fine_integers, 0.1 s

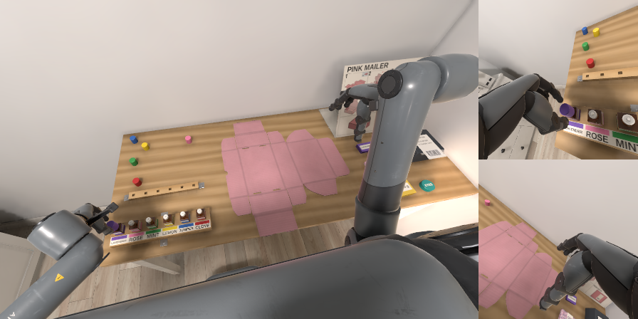R 435 -382 321, 0 0 -100, 100 0 0, 96, tips 17 -13 122, 29 106 123, 6 107 125, -18 107 121. L 369 342 105, -7 -7 -100, -80 -59 9, 18, tips 17 -22 124, 26 -70 125, 6 -44 74, -13 -40 67. Base. Camera 118 -15 712, 54 -12 -83, -21 -98 0
43464,-38181,32115,22212,22211,3,9600,1686,-1269,12194,2906,10595,12350,560,10699,12462,-1797,10678,12108,36853,34184,10515,27247,-13704,-457,1834,1694,-2228,12352,2562,-7017,12518,560,-4407,7446,-1310,-4022,6657,0,0,0

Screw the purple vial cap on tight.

43590,-38177,32072,22215,22215,-3,9600,1682,-1267,12195,2905,10593,12350,560,10697,12462,-1797,10676,12109,36820,33760,9705,29632,-6944,-247,1849,1701,-2210,12354,2553,-7022,12516,560,-4344,7369,-1321,-4021,6668,4,3,-2
